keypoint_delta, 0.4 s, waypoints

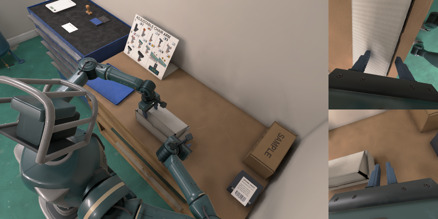R 153 859 438, 51 68 53, 71 2 -71, 16. L -24 901 649, 7 99 8, -69 10 -72, 66. Base. Camera 1845, 4 80 59, 100 -5 0

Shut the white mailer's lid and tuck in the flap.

R500500500500500501500500501 L499532500480492479487510487
